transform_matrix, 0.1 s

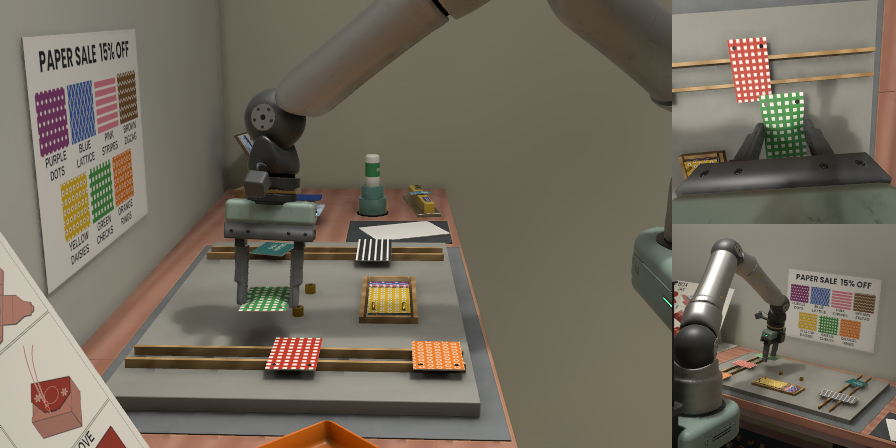R 644 133 73, 5 18 -98, 100 0 5, 55. Base. Camera 490 1142 422, 6 -97 -24, -100 -6 -1
matrix: -0.007 0.999 0.047 0.644 0.984 -0.002 0.179 0.133 0.179 0.048 -0.983 0.073; gripper: 0.055
base: 0.000 0.000 0.000

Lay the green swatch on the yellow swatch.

matrix: -0.002 0.999 0.039 0.599 0.984 -0.005 0.178 0.102 0.178 0.039 -0.983 0.071
